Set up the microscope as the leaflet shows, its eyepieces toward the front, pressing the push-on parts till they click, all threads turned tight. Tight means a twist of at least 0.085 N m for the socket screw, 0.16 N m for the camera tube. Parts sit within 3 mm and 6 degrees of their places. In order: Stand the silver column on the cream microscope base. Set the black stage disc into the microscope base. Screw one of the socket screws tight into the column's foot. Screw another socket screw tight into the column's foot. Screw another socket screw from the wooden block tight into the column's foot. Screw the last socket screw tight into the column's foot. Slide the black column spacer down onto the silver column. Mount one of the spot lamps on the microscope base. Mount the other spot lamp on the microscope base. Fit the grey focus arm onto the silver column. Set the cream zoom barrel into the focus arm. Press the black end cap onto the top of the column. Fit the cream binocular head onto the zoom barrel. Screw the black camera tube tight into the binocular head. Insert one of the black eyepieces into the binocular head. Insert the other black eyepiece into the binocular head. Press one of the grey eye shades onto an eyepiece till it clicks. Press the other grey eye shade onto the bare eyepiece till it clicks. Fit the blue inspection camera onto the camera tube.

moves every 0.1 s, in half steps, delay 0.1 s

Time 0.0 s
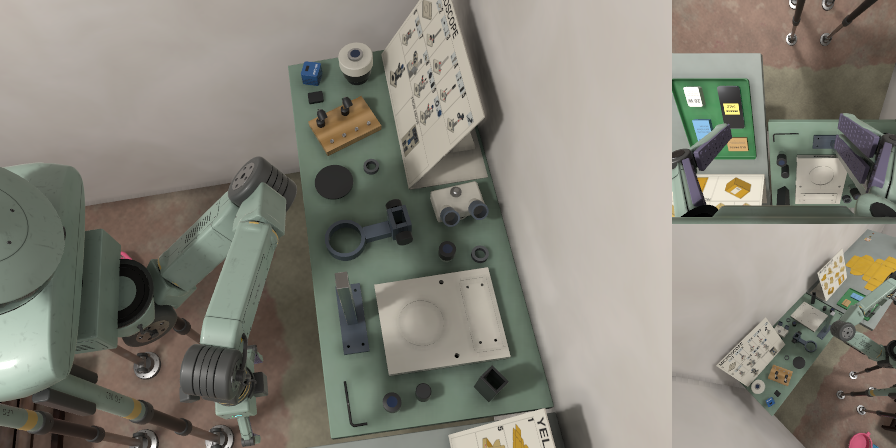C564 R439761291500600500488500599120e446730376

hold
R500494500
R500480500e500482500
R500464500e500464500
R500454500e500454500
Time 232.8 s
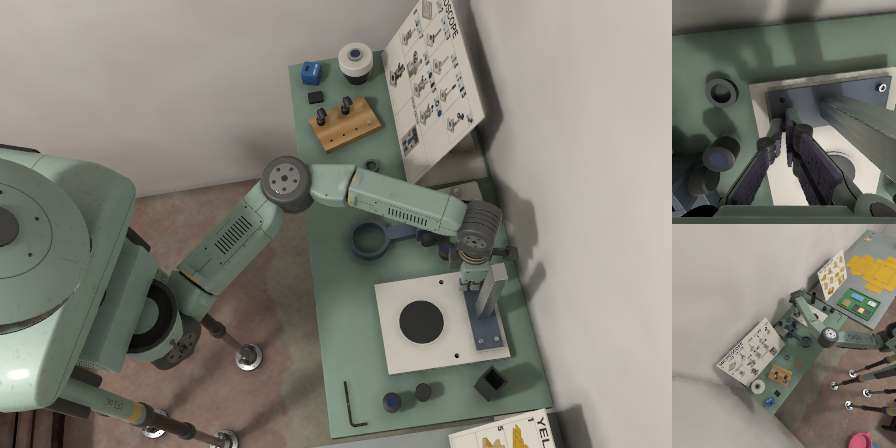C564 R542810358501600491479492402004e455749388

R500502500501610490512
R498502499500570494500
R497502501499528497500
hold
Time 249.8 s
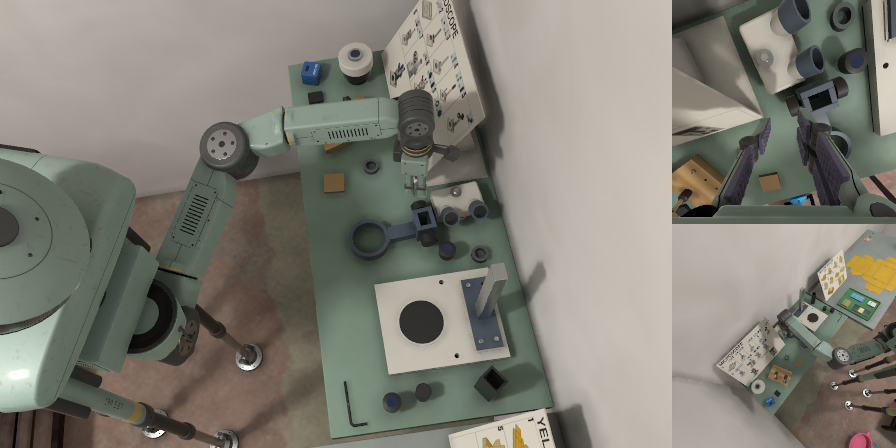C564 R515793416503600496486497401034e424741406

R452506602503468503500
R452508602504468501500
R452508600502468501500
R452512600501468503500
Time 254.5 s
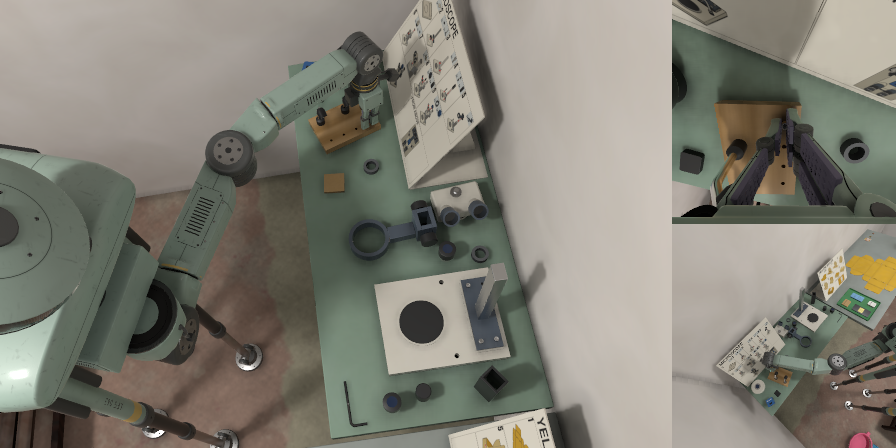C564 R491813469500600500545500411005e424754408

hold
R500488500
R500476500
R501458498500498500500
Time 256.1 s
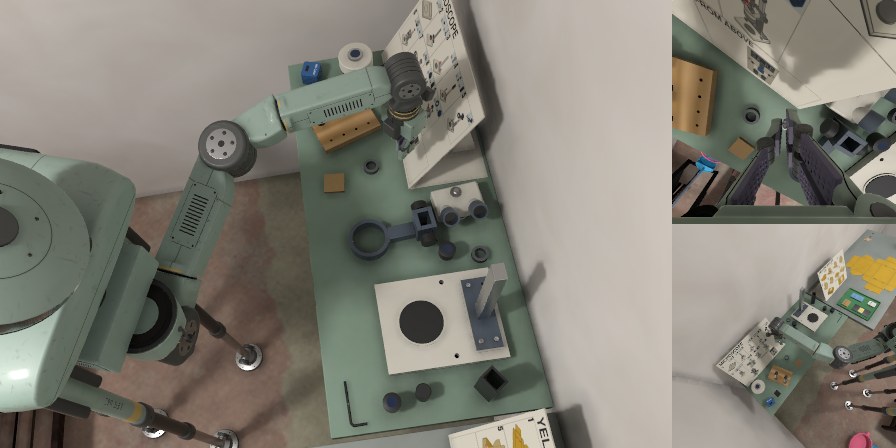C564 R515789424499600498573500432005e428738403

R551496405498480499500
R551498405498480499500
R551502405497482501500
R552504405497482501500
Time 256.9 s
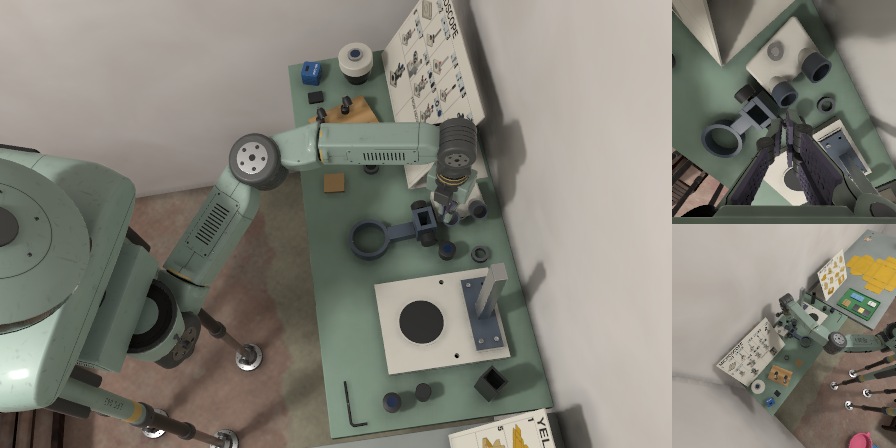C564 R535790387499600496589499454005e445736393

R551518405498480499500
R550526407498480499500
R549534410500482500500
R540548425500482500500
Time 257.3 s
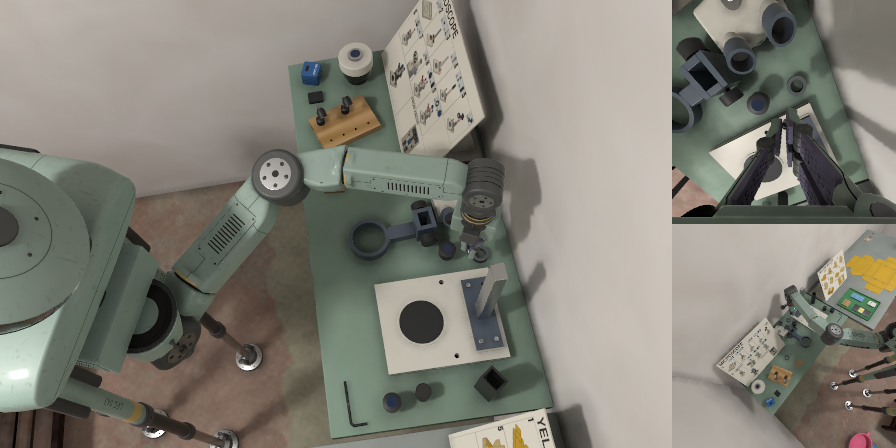C564 R545795368499600496594499467005e456738384

R531556441498484499500
R520554462498488499500
R510536482
R502518494501498498500
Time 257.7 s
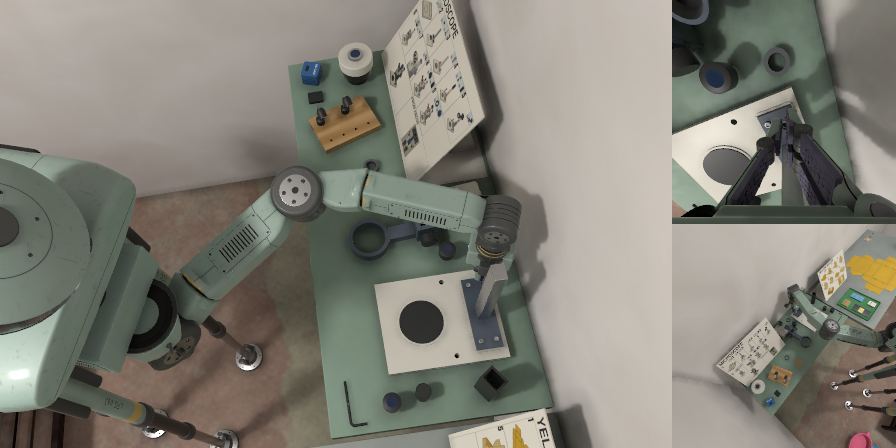C564 R550806359500600495597499475005e461743380

hold
hold
hold
R500502500
R502504501502500501500
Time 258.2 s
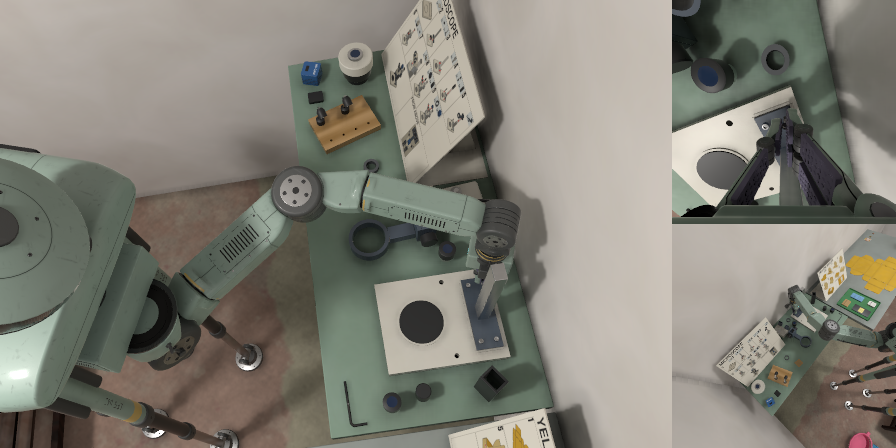C564 R550806359500600495597498475005e461743380

R502508501
R500510500
R500508500
R500506500
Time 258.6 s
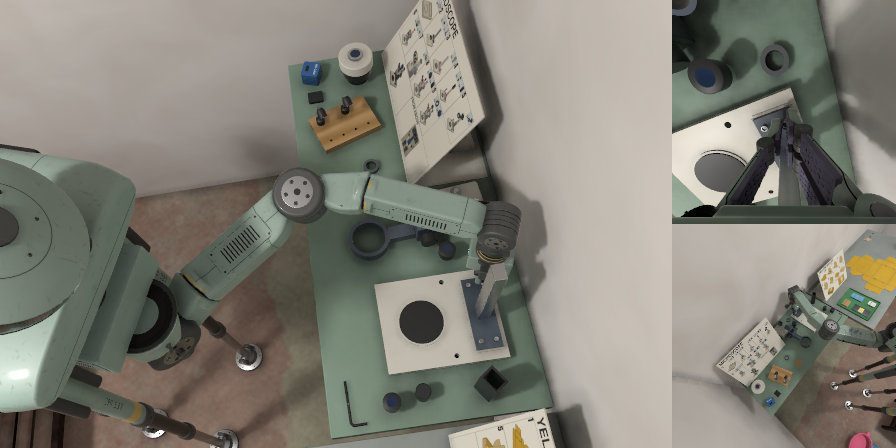C564 R550808359500600496597499475005e461744380

hold
hold
hold
R500502500
R500504500
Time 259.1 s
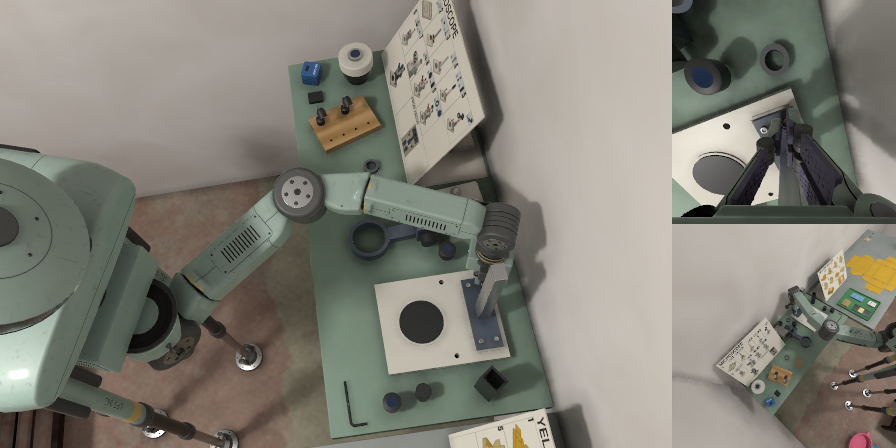C564 R550808359500600496597499475005e461744380

R500508500
R500508500
hold
hold
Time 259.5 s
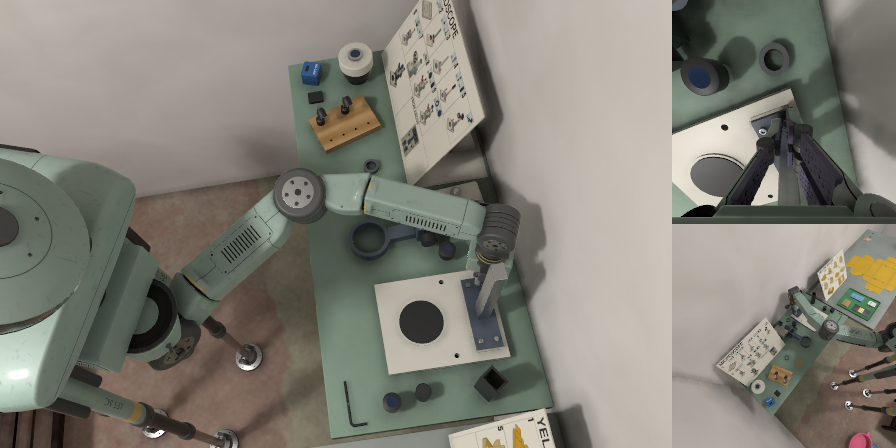C564 R550810359500600496597499475005e461745380

hold
R500500500497516497500
R499500502495530496500
R499500502494536494500
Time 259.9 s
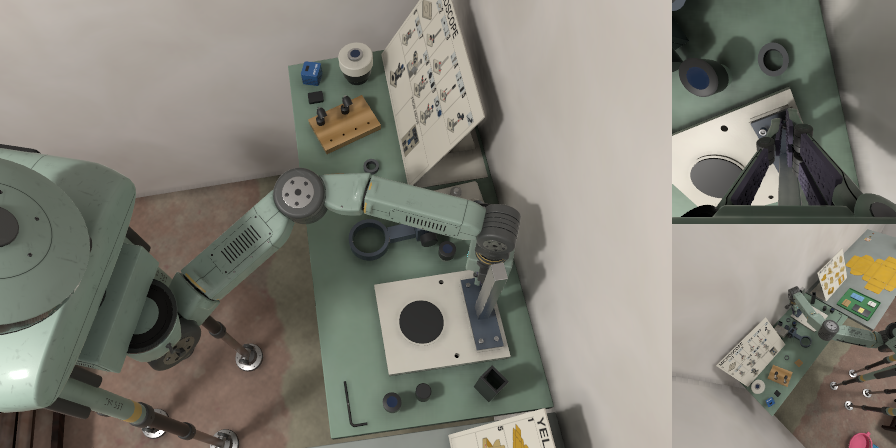C564 R550810359501600495595497468004e461745381

R499500502494540494500
R501500503496554492500
R501500503500562494510
R501500503501544496500
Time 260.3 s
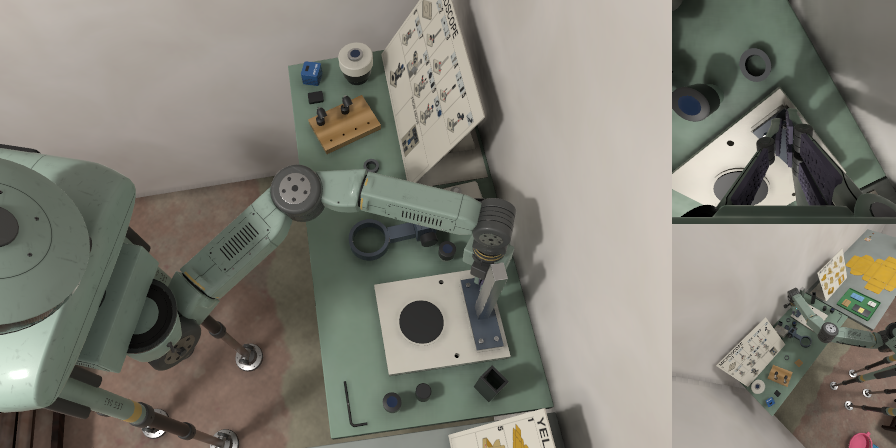C564 R550810359503600491579492439005e460747383

hold
hold
hold
hold
hold
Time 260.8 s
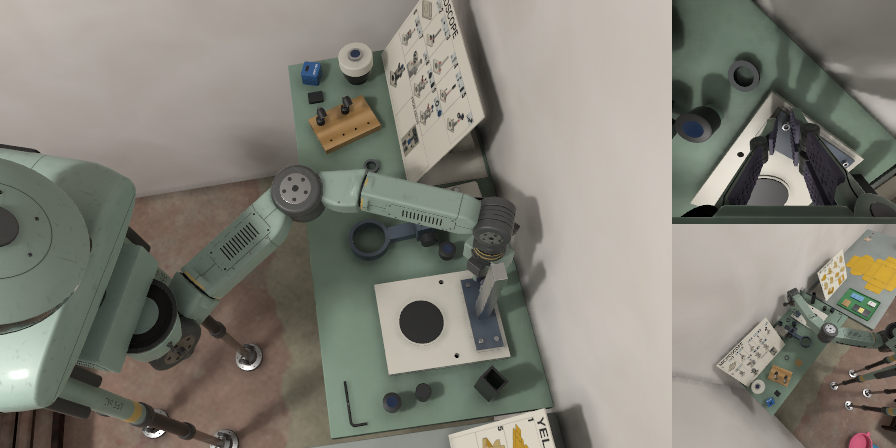C564 R550810359503600491570492429016e460748383

R498500499499486502500
R499500497499472502500
R499500497499466502500
R499500497499466504500
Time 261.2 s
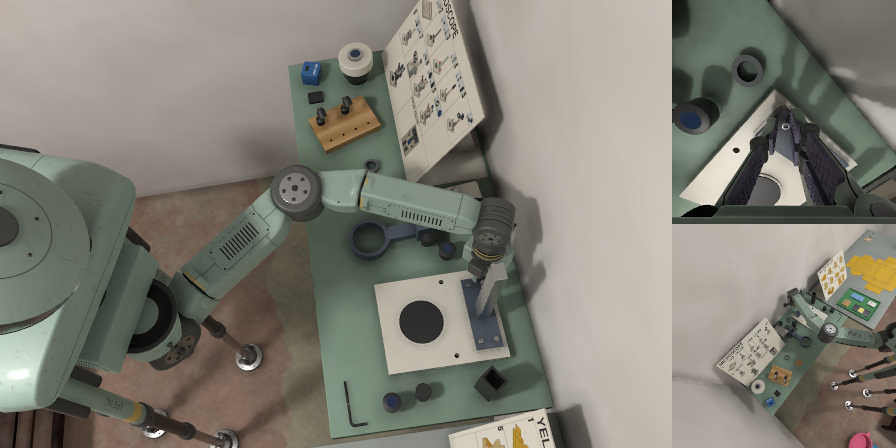C564 R550810359503600491580492441016e460747383

R498500499499466504500
R500500500499460504500
R500500500498436506500
R501498498498412508500
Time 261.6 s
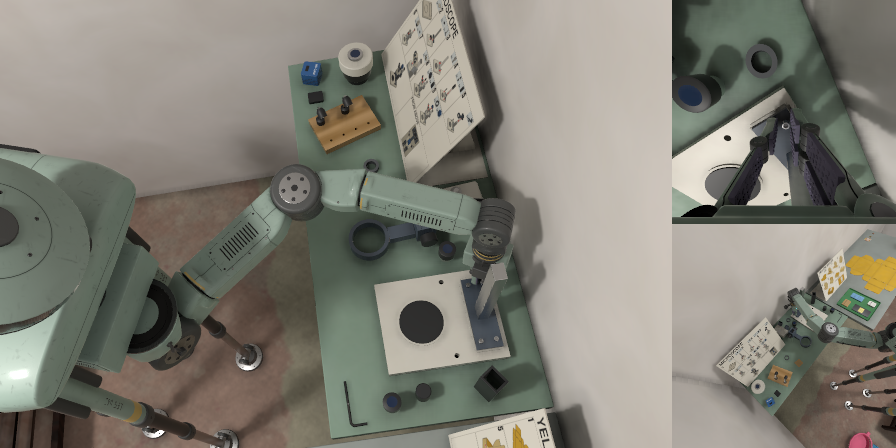C564 R550810359503600491597495477016e460746383

R501498498497398510500
R501500498498400508500
R501500498498436506500
R500500500499474502500
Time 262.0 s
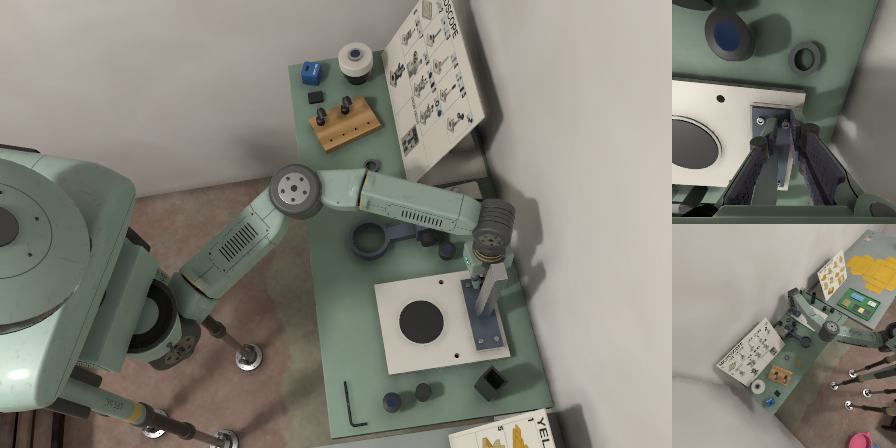C564 R550810358503600491595500533016e460743382

hold
R500500500500500500491
hold
hold
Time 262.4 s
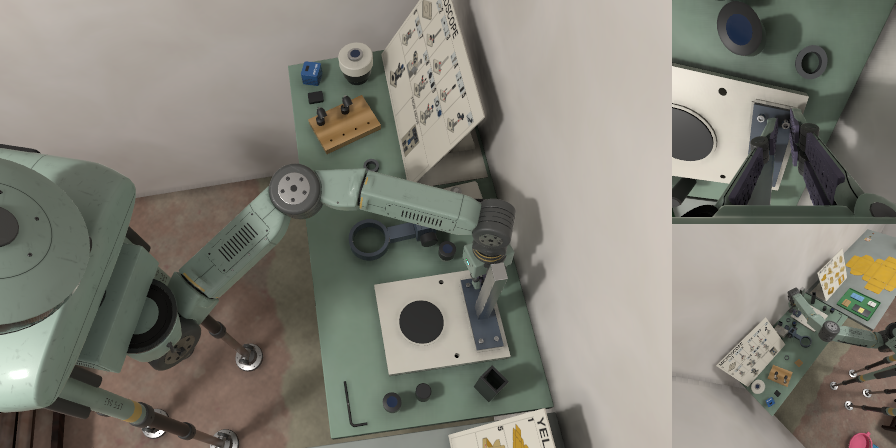C564 R550810359503600492594500533007e460743382

hold
R499500497498508499500
R498500499501542496500
R498502499502580492497
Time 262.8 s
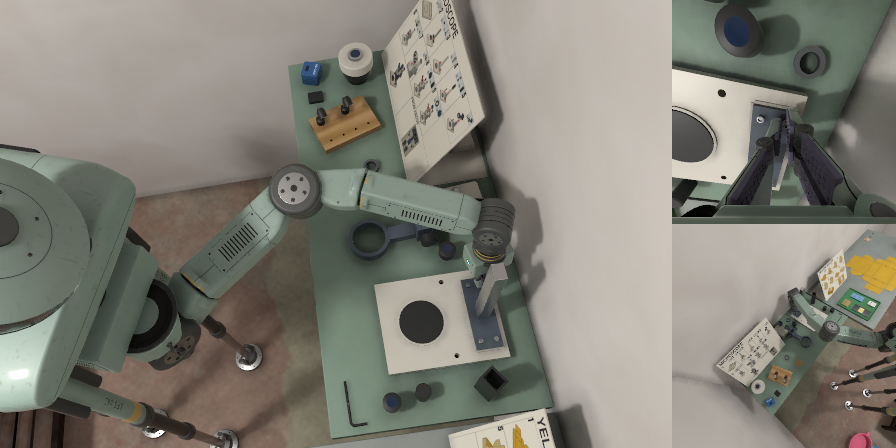C564 R550810359503600491597499523006e459744382

R498502499503602490500
R498502499502606492500
R498502499502606492500
R498502499502602492510
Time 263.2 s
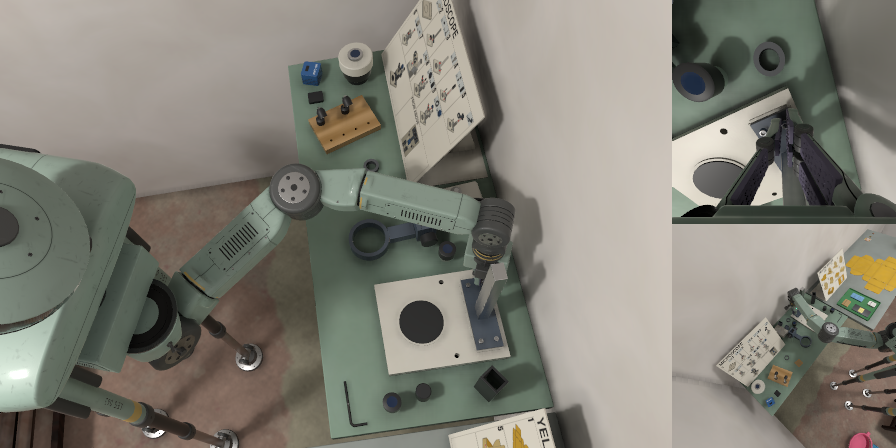C564 R550810359503600491583493444005e459746383

R498502499502564494500
R498502499501526498500
hold
hold
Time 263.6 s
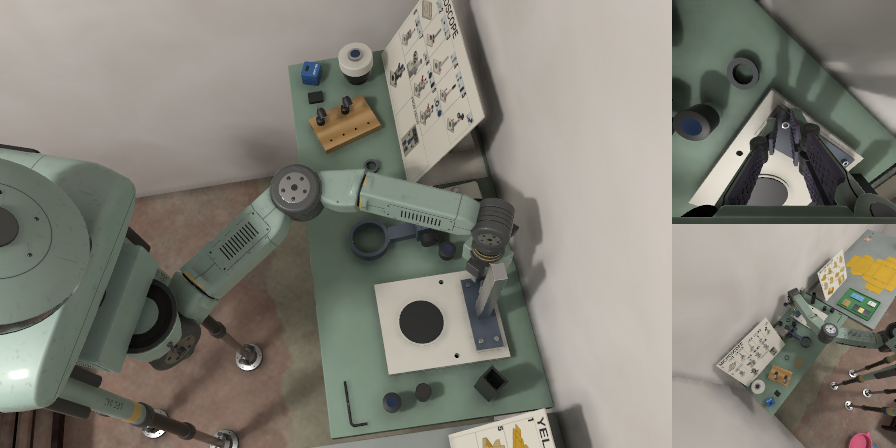C564 R550810359503600491570492429016e459747383

hold
R500500500499460504500
R500500500498420508500
R501500498497398510500
R501498498497398510500
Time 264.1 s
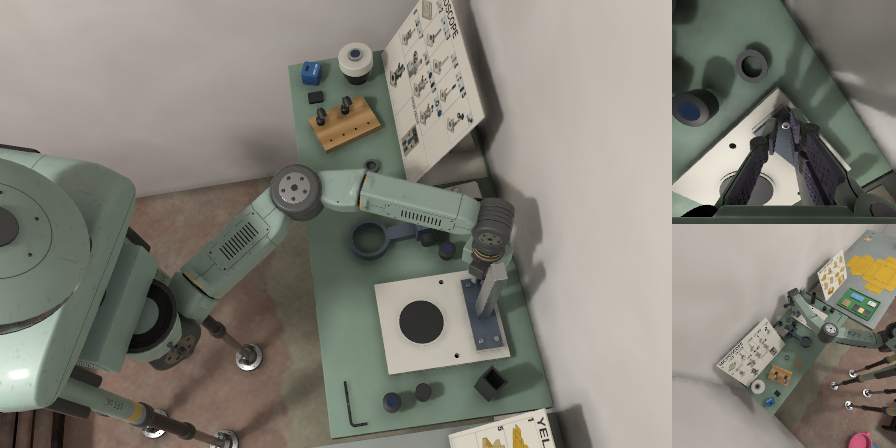C564 R550810359503600491594494467016e459746383

R501498498497394510500
R501500498498402508500
R501500498498438506500
R500500500499474502500
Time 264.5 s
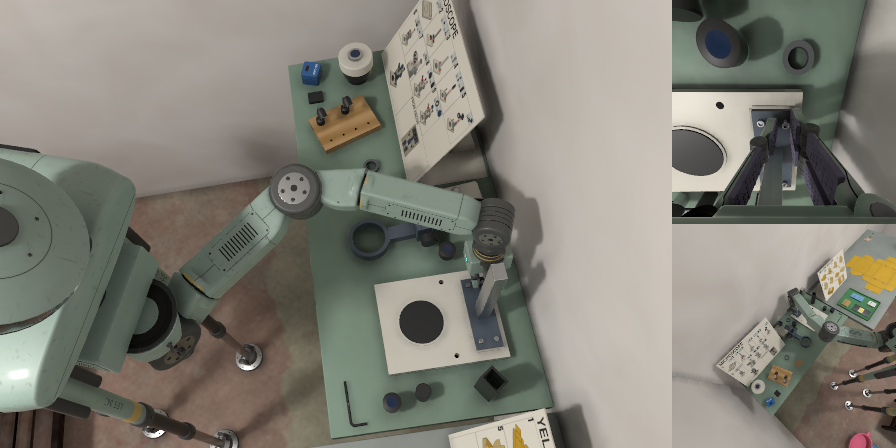C564 R550810358503600491596499526016e459743382

hold
R500500500500500500491
R500500500
hold
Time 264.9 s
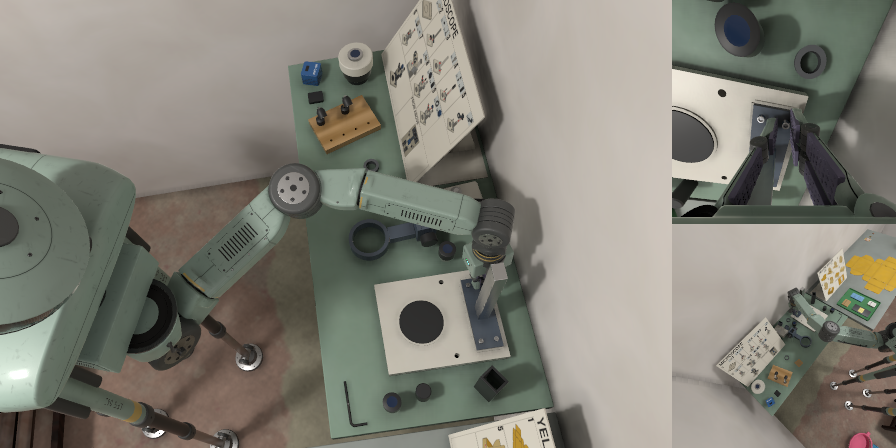C564 R550810358503600491595500532013e460743382

hold
R499500497500508500500
R498500499501542496500
R498500499502580494497
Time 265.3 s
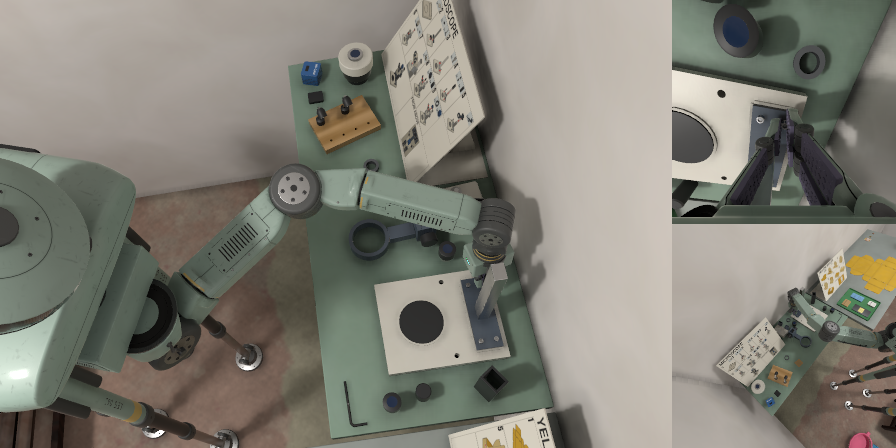C564 R550810359503600491596499527006e459744382

R498500499502600492500
R498500499503606490500
R497502501503604490500
R499502502502598492510
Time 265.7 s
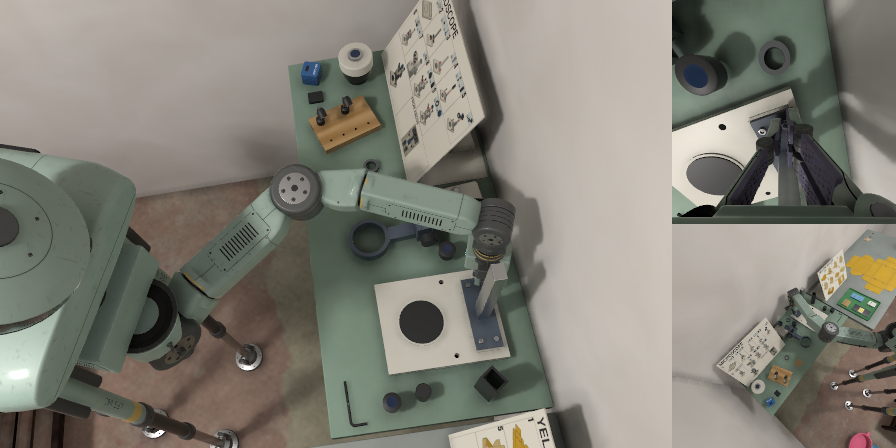C564 R550810359503600491591494460005e459746383

R500502500501564496500
R498502499501528498500
hold
hold
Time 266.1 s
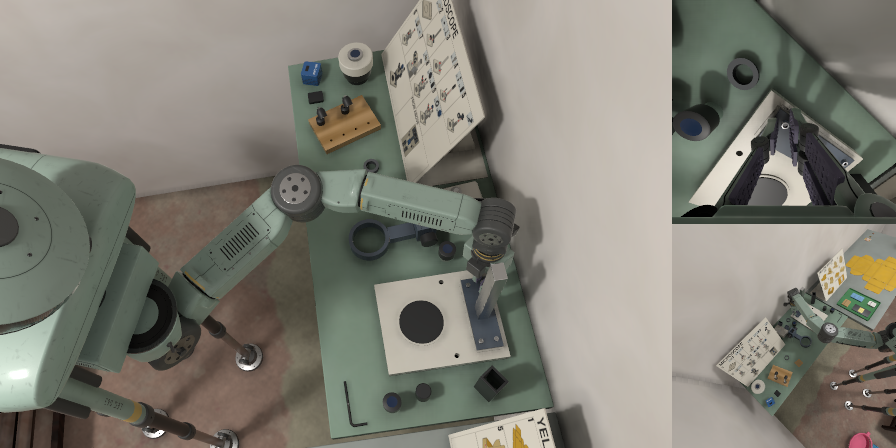C564 R550810359503600491570492429016e459747383

hold
R500500500499458504500
R500500500498416508500
R500498500497396510500
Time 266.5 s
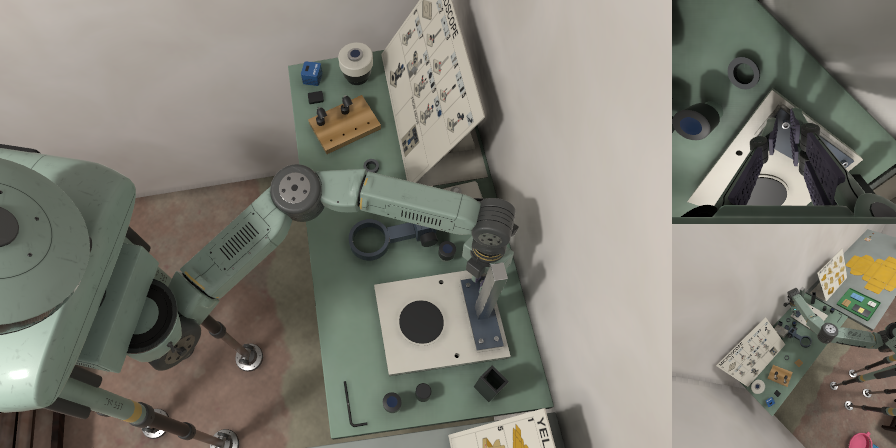C564 R550810359503600491587493451016e459746383

R501498498497394510500
R501500498497394510500
R501500498498402508500
R501500498498436506500
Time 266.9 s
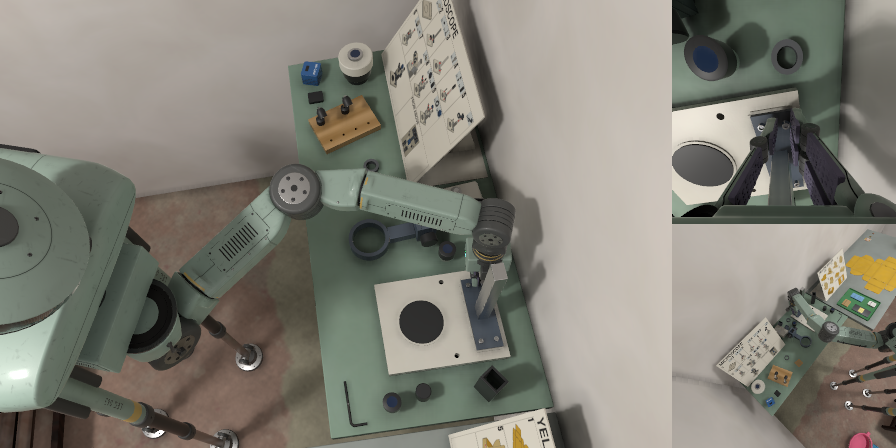C564 R550810359503600491597499522016e459743382

R500500500499474502500
hold
R500500500500500500491
hold
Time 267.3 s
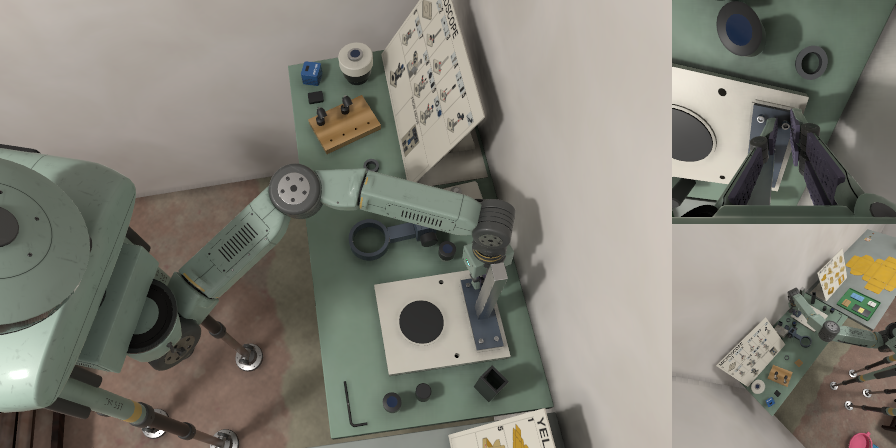C564 R550810359503600491594500534016e459743382

hold
hold
R498500499500508500500
R498500499501542496500
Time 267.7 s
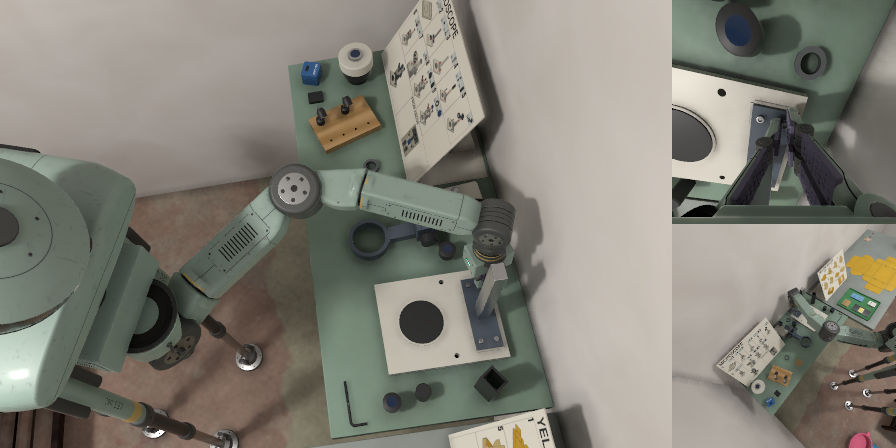C564 R550810359503600492594500533006e460743382

R498500499502580494497
R497500501502602492500
R497500501503606490500
R497500501503608490500
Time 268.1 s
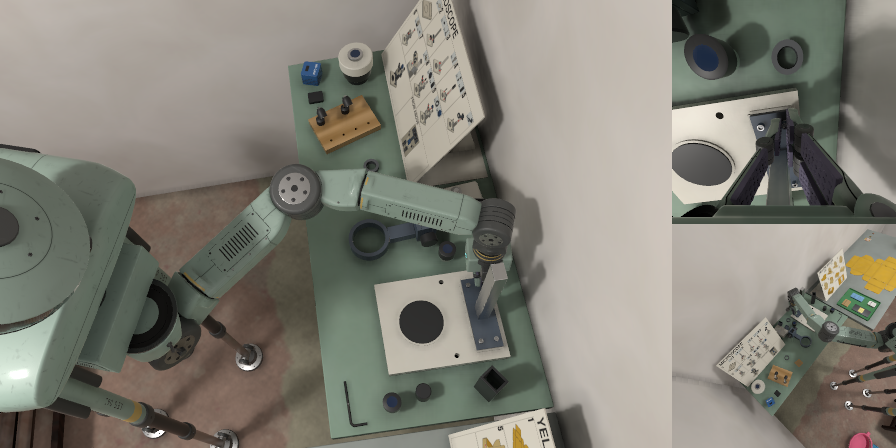C564 R550810359503600491595495470005e459745383

R497500501503602490510
R497500501502566494500
R498500499501528498500
hold
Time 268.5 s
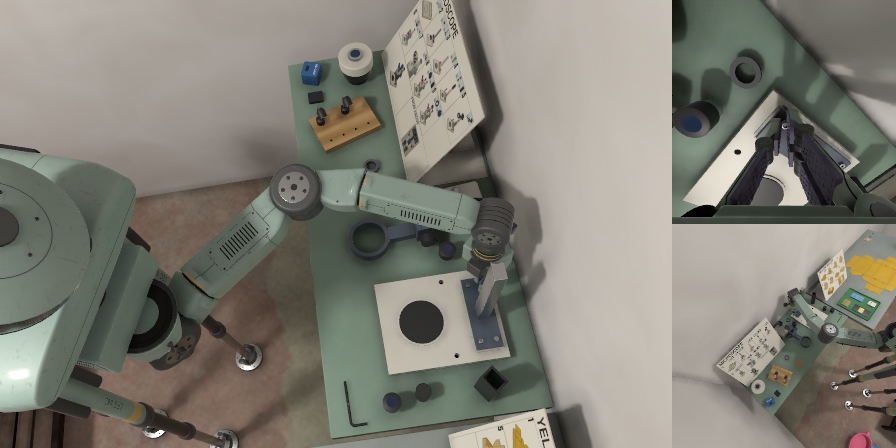C564 R550810359503600491570492429016e459747383

hold
hold
R500500500499460504500
R500500500498418508500
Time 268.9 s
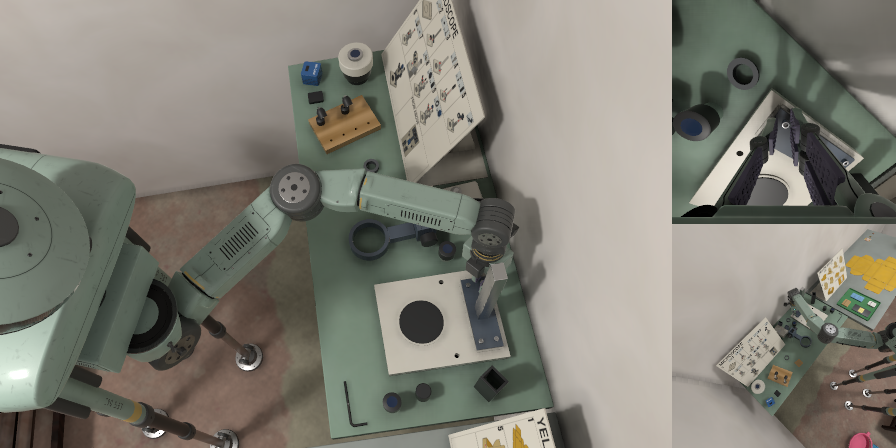C564 R550810359503600491576492436016e459747383

R501500498497398510500
R501500498497396510500
R501500498497396510500
R501500498498402508500e501494498
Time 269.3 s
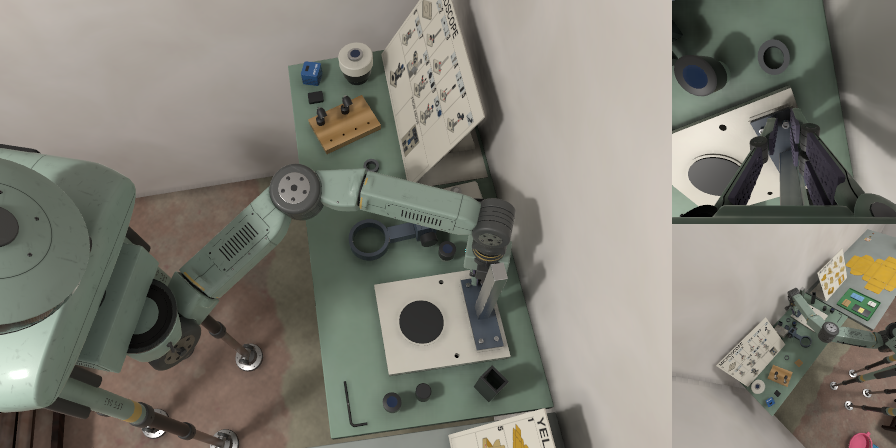C564 R550810359503600491600497494016e460744382

R501498498498434506500
R500500500
hold
R500500500500500500491
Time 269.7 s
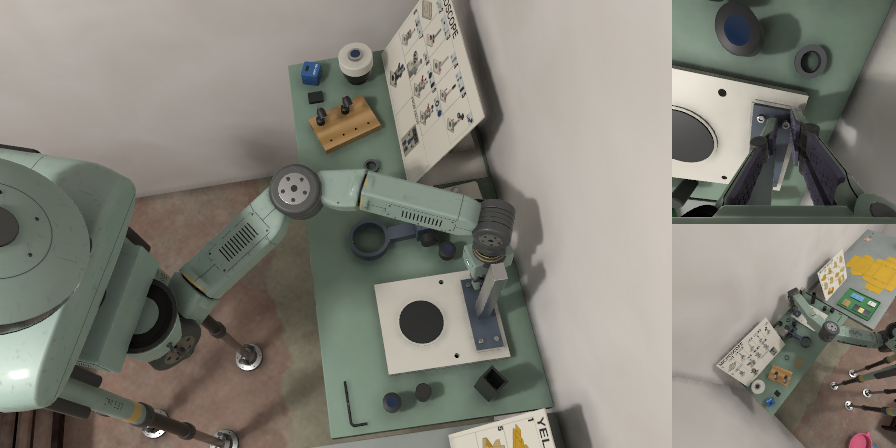C564 R550810358503600491595500532016e460744382

hold
hold
hold
R498500499
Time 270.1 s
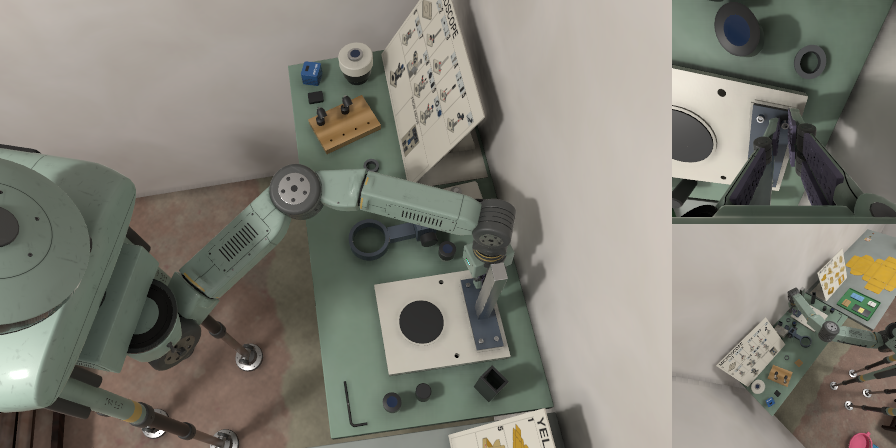C564 R550810359503600491595500532007e460744382

hold
R498500499500508500497
R498500499501542496500
R498500499502580492500
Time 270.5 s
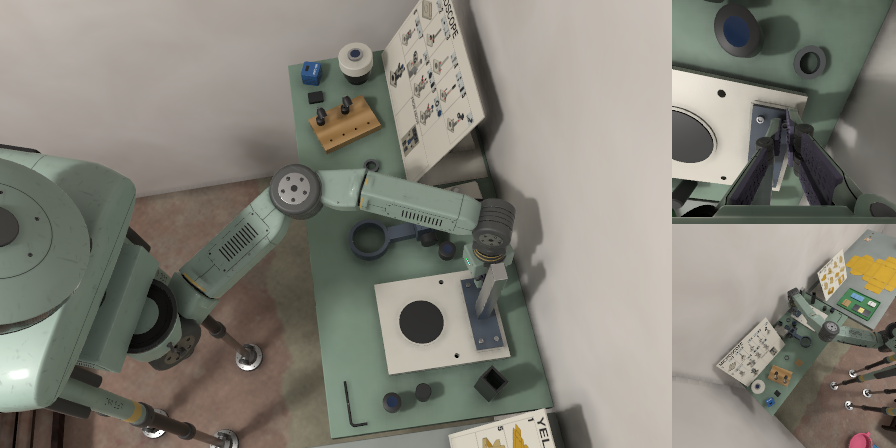C564 R550810359503600492598499521005e459744382

R498500499502600492500
R498500499502604492500
R500500500503604490500
R500500500500598492510
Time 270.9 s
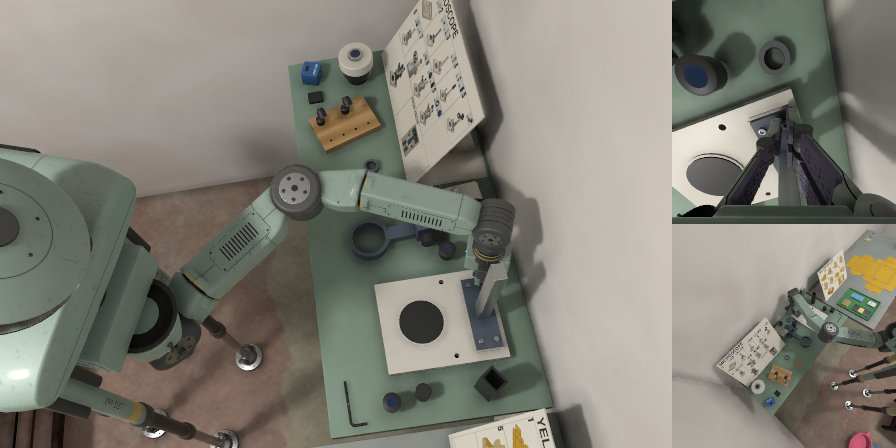C564 R550810359503600492591494460005e460747383

R500500500502564494500
R498502499501526498500
hold
hold
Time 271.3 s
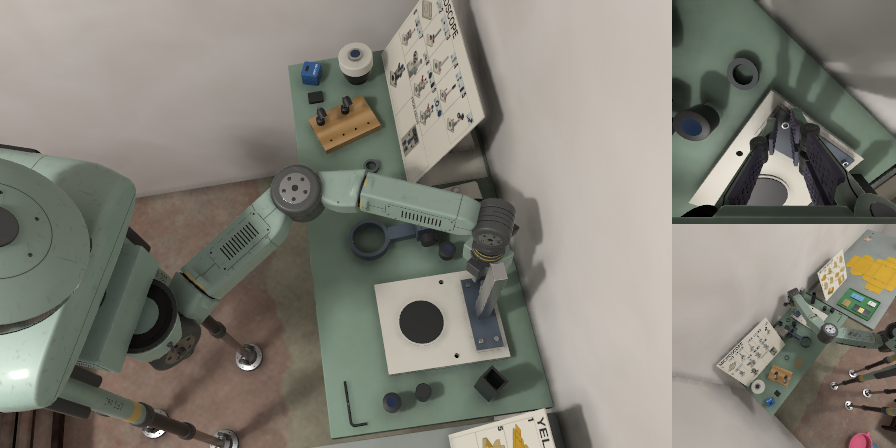C564 R550810359503600491570492429016e459748383

hold
R500500500499458504500
R500500500498416508500
R501500498497394510500
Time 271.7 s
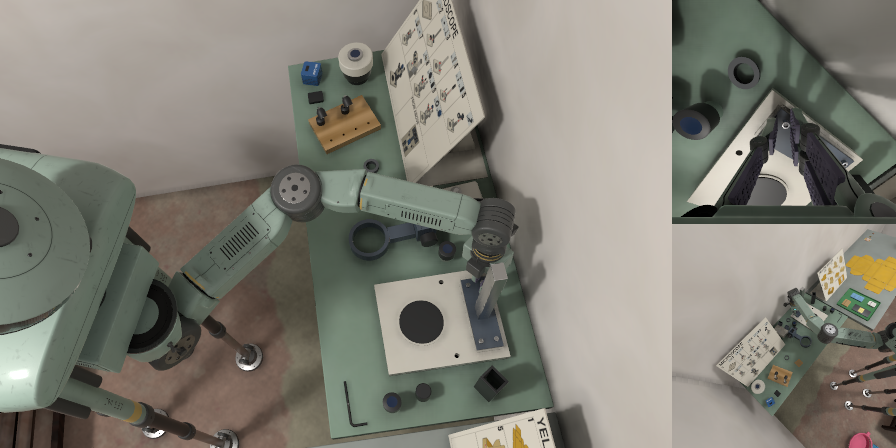C564 R550810359503600491587493451016e459747383

R501500498497392510500
R501498498497390510500
R501498498497398510500
R501500498498436506500
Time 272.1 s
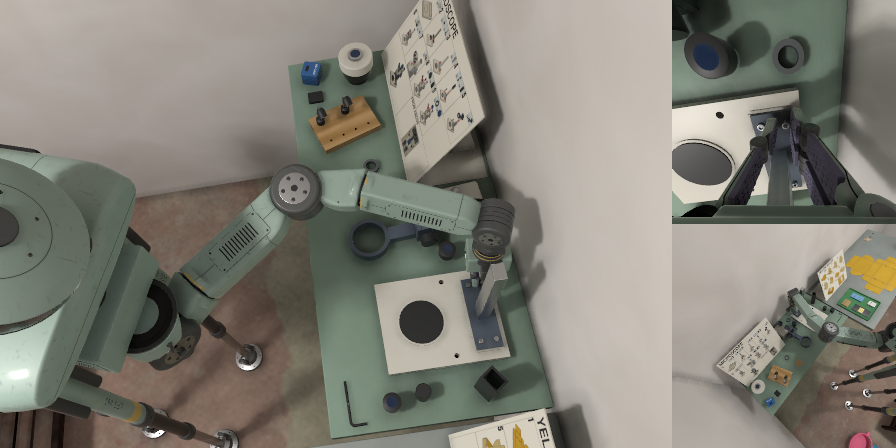C564 R550810358503600491597500525016e460744382

hold
R499500502500496500500
R499500502500500500491
hold
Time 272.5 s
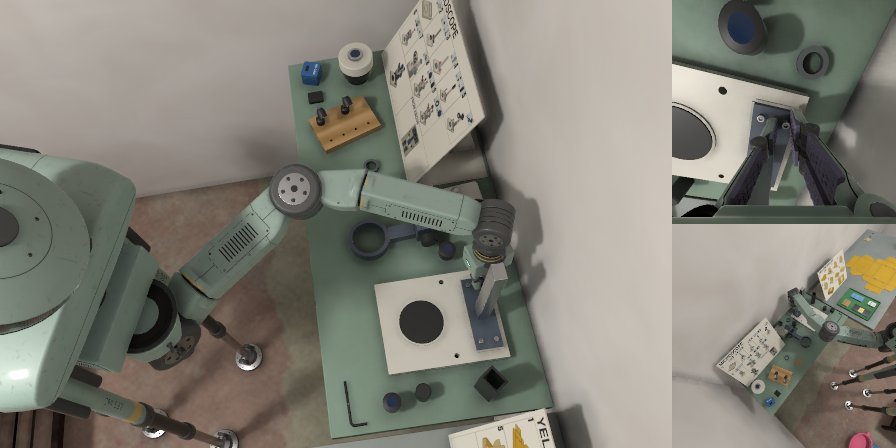C564 R550810359503600491594500535016e460744382

hold
hold
R498500499500508500500
R498500499501544496500
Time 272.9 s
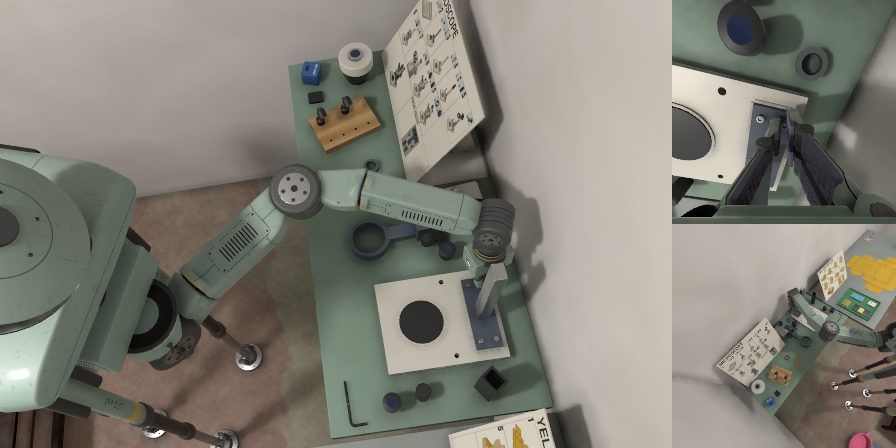C564 R550810359503600491594500534006e460744382

R498500499502582492497
R497500501503604490500
R497500501503608490500
R497500501503608490500
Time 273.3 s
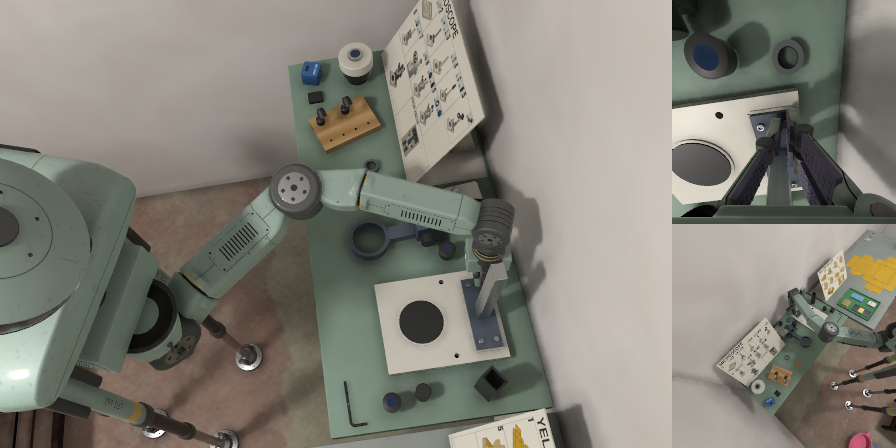C564 R550810359503600491598495479005e459746383

R499500502502602492510
R497500501501566496500
R498502499501528498500
R501502498
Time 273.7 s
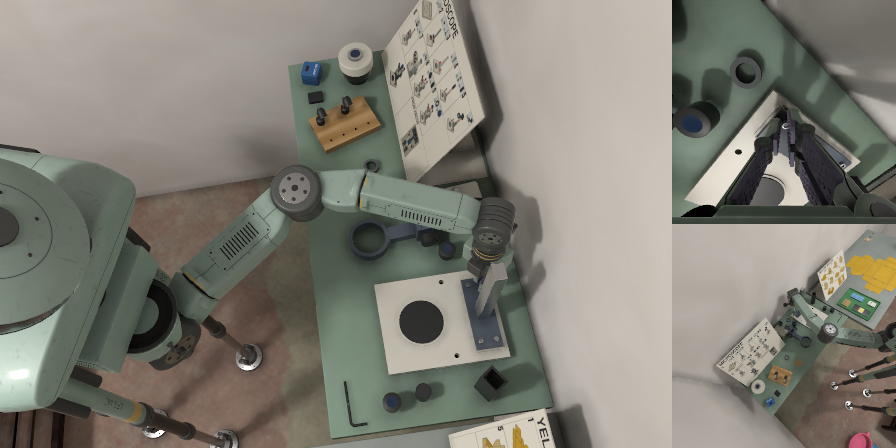C564 R549810359503600491570492429016e459748383

hold
hold
hold
R500500500499458504500
R501500498498416508500
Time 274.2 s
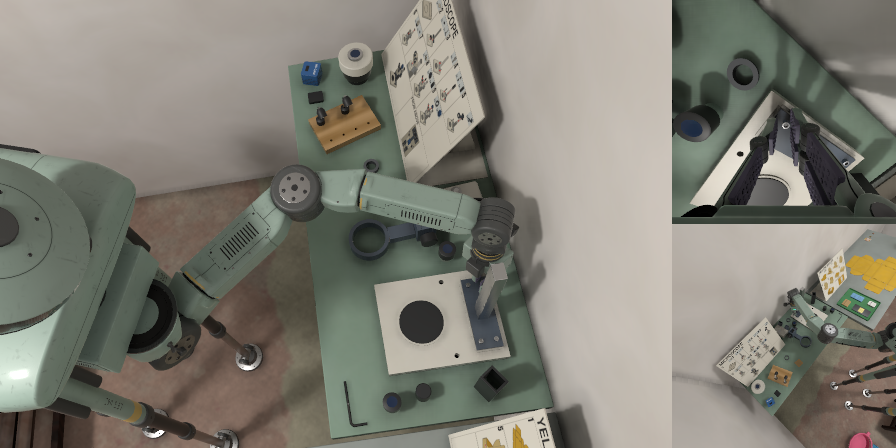C564 R550810359503600491571492430016e459748383

R501500498497394510500
R501500498497394510500
R501498498497390510500
R501500498497400510500
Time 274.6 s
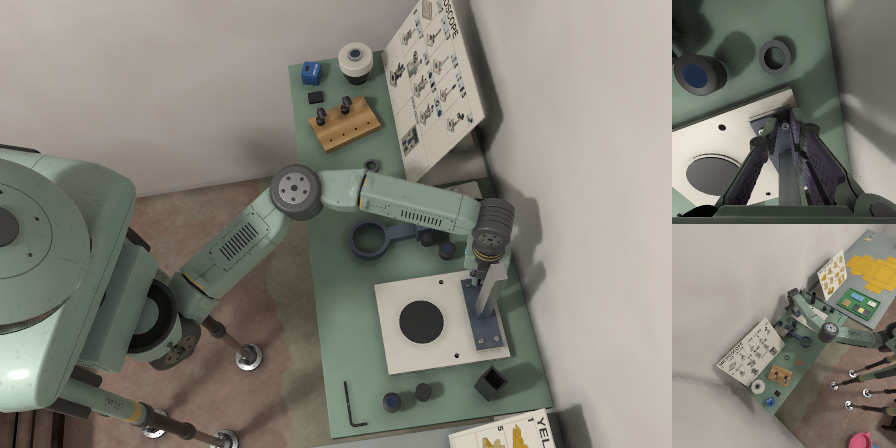C564 R550810359503600491600497506016e459745382

R500500500498436506500
R500500500499476502500
hold
R500500500500500500491
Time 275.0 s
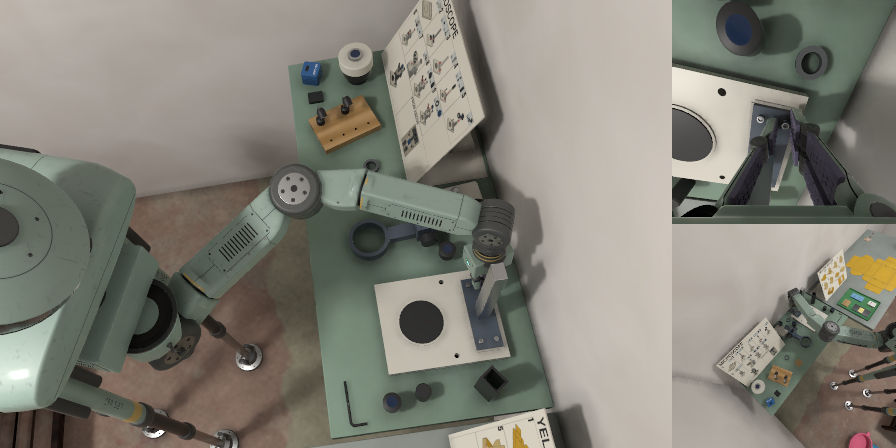C564 R550810358503600491594500535016e460744382

hold
hold
hold
hold
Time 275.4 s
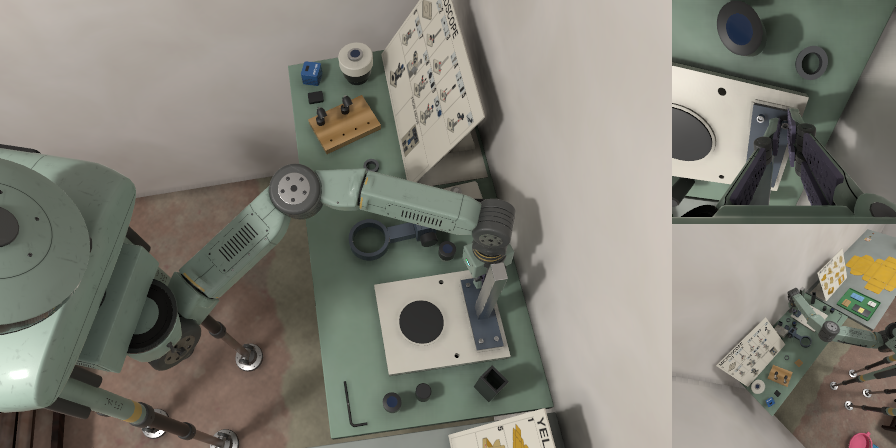C564 R550810359503600491594500534006e460744382

hold
R498500499500508500497
R498500499501542496500
R498500499502580494500
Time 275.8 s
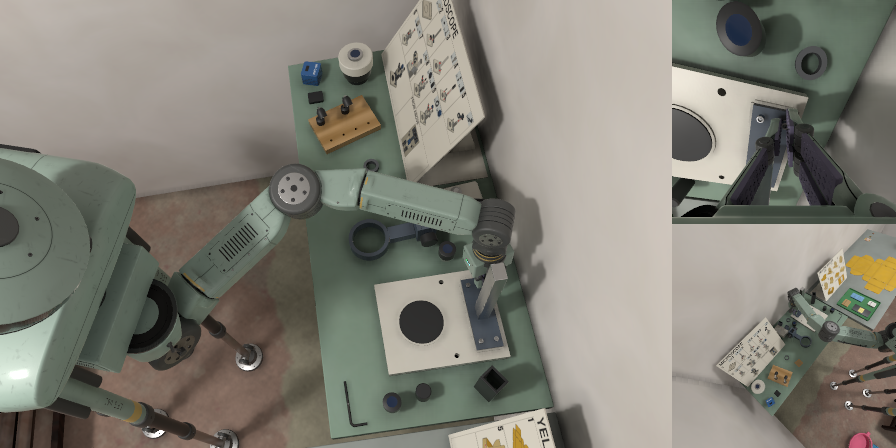C564 R550810359503600491595500530006e459744382

R497500501502604492500
R497500501503608490500
R499500502503608490500
R499500502503602490510
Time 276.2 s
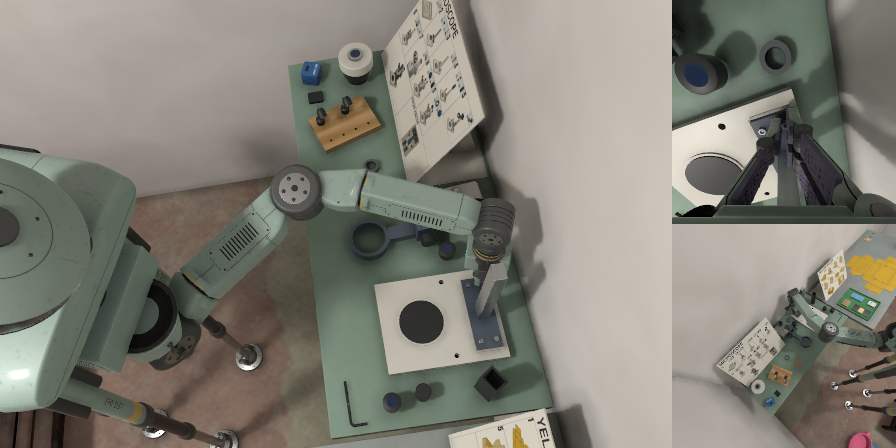C564 R550810359503600491592494462004e459747383

R498500499502568494500
R498502499
hold
hold
